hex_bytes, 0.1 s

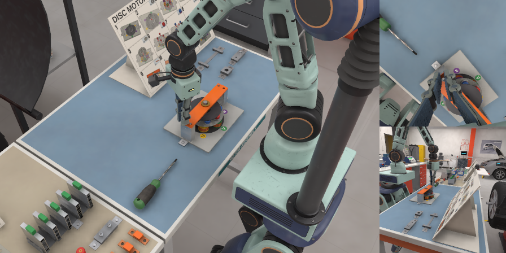R -10 942 879, 1 100 0, -49 0 87, 9. Base. Camera 1039, 1 75 67, 100 -1 0

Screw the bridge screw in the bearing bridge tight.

7F880D8058008018FEFF0800800800
